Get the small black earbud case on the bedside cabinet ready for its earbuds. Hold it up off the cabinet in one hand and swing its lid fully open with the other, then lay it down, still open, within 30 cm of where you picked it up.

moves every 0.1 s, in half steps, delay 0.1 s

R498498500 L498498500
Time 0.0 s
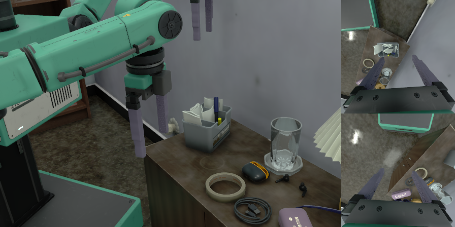C527 R485592401500600500544500590080e430544357 L518571504500600500544500590080e454528540

L498500500
L498508502500504500500
L502520508498508500500e507526513
L504534511496512501500e512544520
L505550507494520499500e517560523
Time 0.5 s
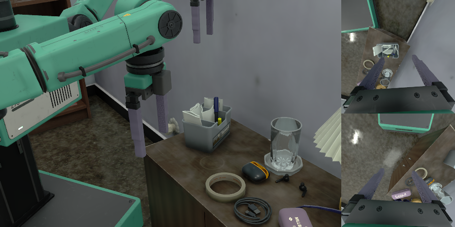C527 R485592401500600500544500590080e430544357 L518574505499600499548501588080e455530541

L507560495494528499500e522570520
L510566478496534499500e531578512
L512570457495542495500e541588502
L513564432494548491500e547594491
L512552412495552487500e554590475
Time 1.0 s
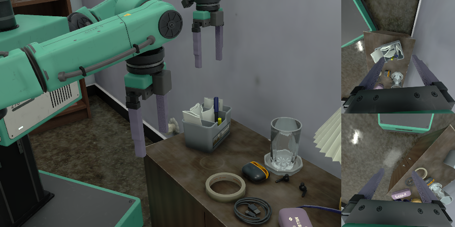C527 R485592402500600500544500590080e430544357 L521592499500600493573505568080e462551545

L508538397497556484500e556578463
L505522387496556480500e556564451
L500506386498552478500e551550447
L494496397498546478500
L492490414496538480500
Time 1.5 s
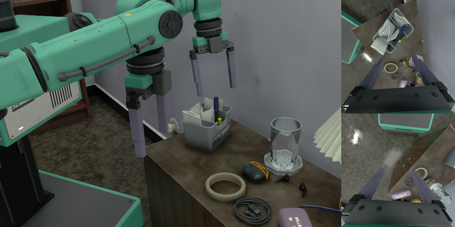C527 R485592401500600500544500590080e430544357 L523599470512599488597491523080e477571534

L492490436497528486500
L494492460498518490500
L497494484
hold
L498498500
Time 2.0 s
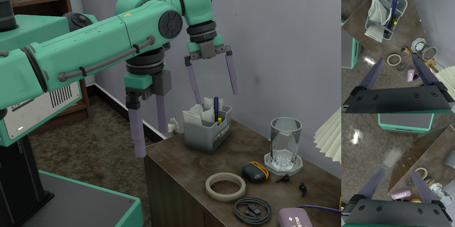C527 R485592401500600500544500590080e430544357 L522597458519597484598482505080e482575526

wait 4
L496498501
hold
hold
L503500493502504500500
L510506486502510502500e511496486
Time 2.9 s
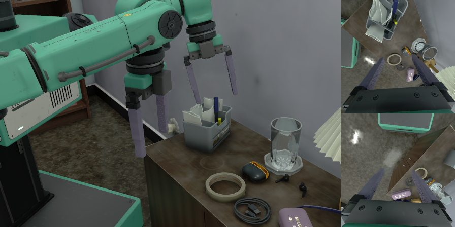C527 R485592401500600500544500590080e430544357 L522598458519597484598482505080e482575527

L519518474505522505500e519490474
L529528462509538506500e527490460
L532534455511550506500e529494450
L531538459513556506500e528496444
L530540464515560503500e525498440
